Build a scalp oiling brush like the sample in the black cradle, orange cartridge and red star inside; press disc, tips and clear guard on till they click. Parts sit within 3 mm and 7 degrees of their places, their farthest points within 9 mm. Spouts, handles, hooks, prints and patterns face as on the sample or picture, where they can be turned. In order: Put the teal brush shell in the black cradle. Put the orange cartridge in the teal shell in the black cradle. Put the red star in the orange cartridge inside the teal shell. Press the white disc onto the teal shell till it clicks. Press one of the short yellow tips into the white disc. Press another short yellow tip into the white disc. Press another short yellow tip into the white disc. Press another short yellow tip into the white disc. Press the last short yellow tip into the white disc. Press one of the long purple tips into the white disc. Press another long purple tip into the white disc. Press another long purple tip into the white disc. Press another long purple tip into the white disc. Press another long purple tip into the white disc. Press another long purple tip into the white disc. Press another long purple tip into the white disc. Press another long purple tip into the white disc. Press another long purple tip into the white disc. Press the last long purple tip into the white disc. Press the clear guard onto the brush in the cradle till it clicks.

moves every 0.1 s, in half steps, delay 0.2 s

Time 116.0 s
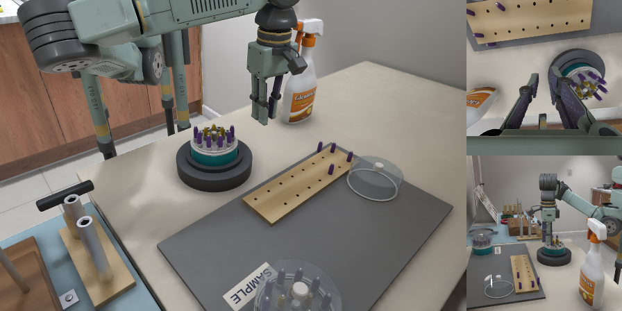C538 R527584396499600500413499451020e440537368

R606548525501526498500
R600548524499526497500
R590546521499524497500
R564542515499520497500
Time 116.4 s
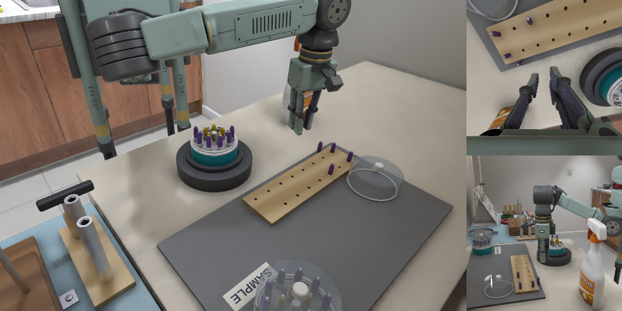C538 R546593400499600500406499466020e462541370

R539534507499514497500
R515520501499508497500
hold
hold
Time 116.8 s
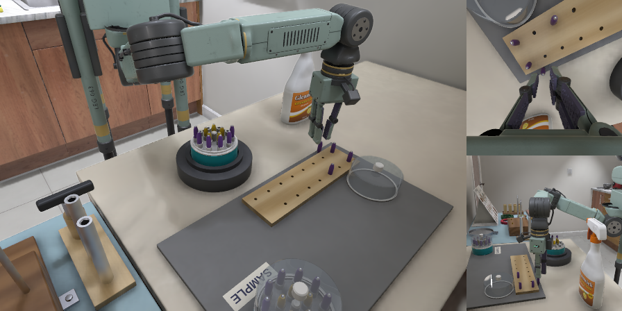C538 R556599403500600500403500477020e471543372

hold
R500516500
R499530502500500500480
R499526502
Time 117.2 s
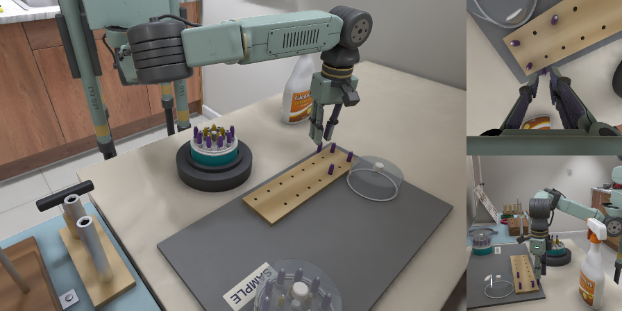C538 R556600403500600500403500477020e471544372

hold
hold
hold
hold
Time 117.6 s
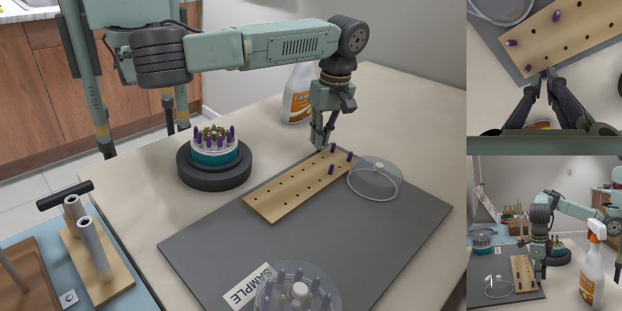C538 R556604403500600499403500477009e471545372

R500498500
R500488500
R498474499
R489462499500506500500
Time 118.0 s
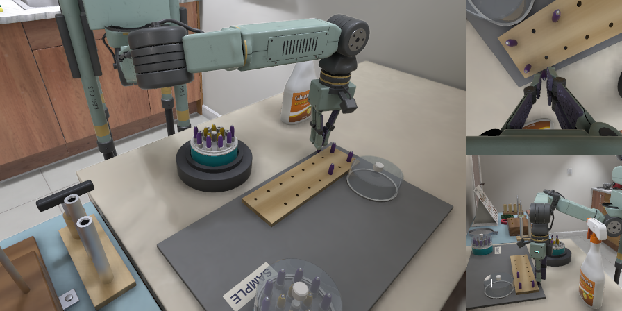C538 R556603403500600500403500477009e471545372

R477454497500512500500e480484499
R451448495502520501500e461502484
R423444492502526501500e434496480
R404446489500528500500e414482483
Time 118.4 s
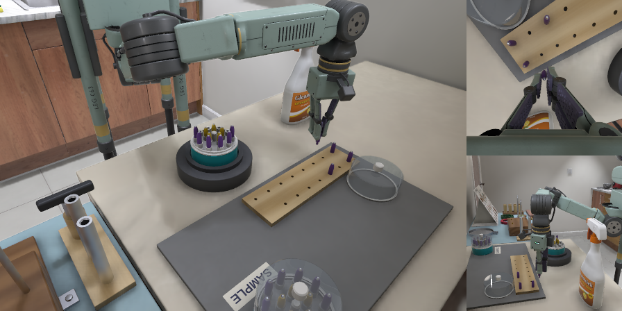C538 R549592402500600500401500487009e466542371

R395446489499528502500
R393452490501528503500
R395460489501528503500
R395470489501528503500
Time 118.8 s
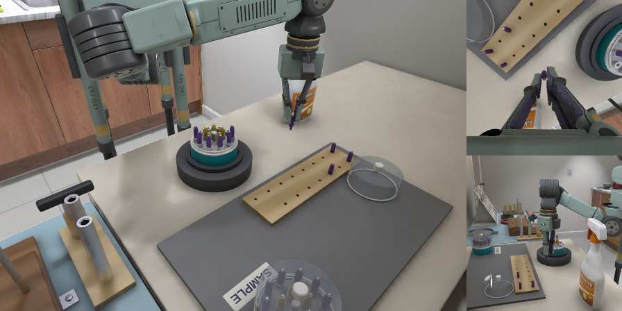C538 R527582400501600500400501507009e447538368

R397482490501528503500
R402498490501528503500e400506507
R408512491502528501500e406518508
R434522493502522501500e430516509
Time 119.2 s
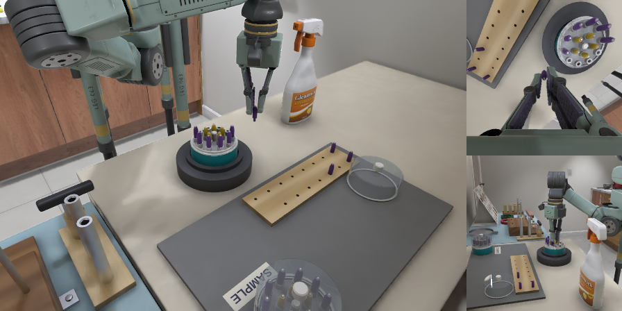C538 R509578398501600499403501525009e425536369

R463526497501516503500e461508507
R485520499
R496508500500504500500
hold
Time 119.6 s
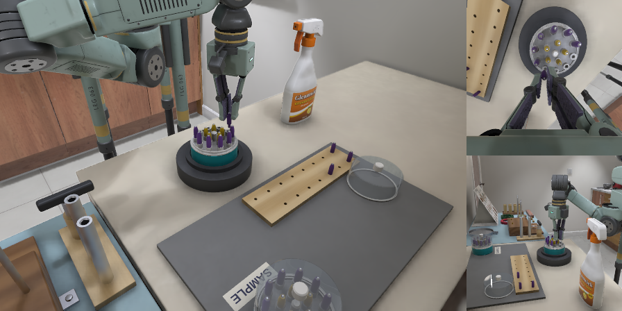C538 R499583397500600500407500537009e414538371

hold
R500504500
R500508500
R500512500
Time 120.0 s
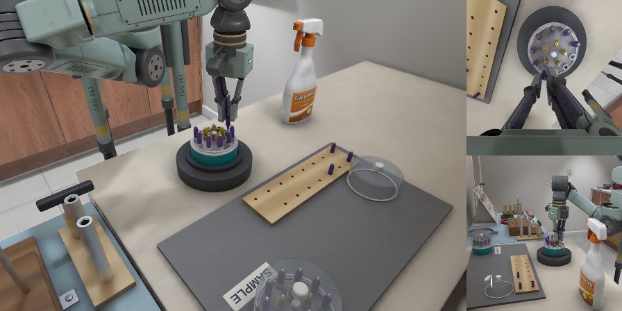C538 R499583397500600500407500537009e414538371

R500514500
R500512500
R501512503
R502516501
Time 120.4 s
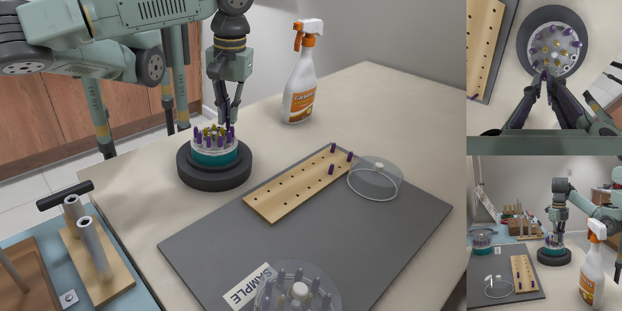C538 R499585397500600500407500537009e414539370

R500520500
R500520500
hold
hold
